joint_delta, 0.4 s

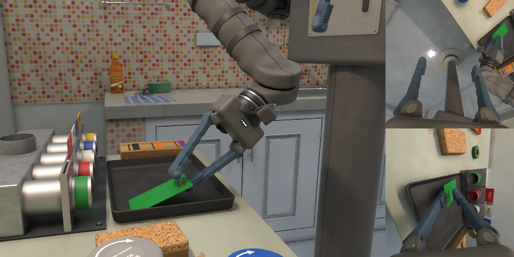R joints 98 -5 -134 102 -164 92 26, 566 8 850, 76 -15 -64, 61 -20 77, 16. L joints 106 55 -85 122 -116 124 -138, 408 230 1101, 0 0 -100, 27 -96 0, 124. Camera 897 481 1063, -58 -78 -22, -80 60 0

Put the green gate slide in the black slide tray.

R497517518503525478485514
